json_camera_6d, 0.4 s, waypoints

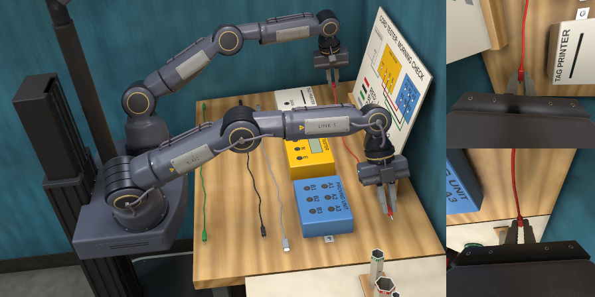R 405 144 1216, 22 95 21, 97 -21 -7, 11. L 374 -225 1689, 23 74 63, -96 8 25, 11. Camera 1003, -13 -78 -61
{"right": {"position": [0.405, 0.144, 1.216], "rotation": [0.020, -0.218, 0.976, 0.974, -0.214, -0.068], "gripper": 0.011}, "left": {"position": [0.374, -0.225, 1.689], "rotation": [-0.134, 0.670, -0.730, -0.964, 0.084, 0.253], "gripper": 0.011}}

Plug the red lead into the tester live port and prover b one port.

{"right": {"position": [0.367, 0.114, 1.226], "rotation": [0.107, -0.536, 0.837, 0.957, -0.172, -0.233], "gripper": 0.000}, "left": {"position": [0.323, -0.188, 1.611], "rotation": [0.129, 0.408, -0.904, -0.932, 0.361, 0.029], "gripper": 0.000}}
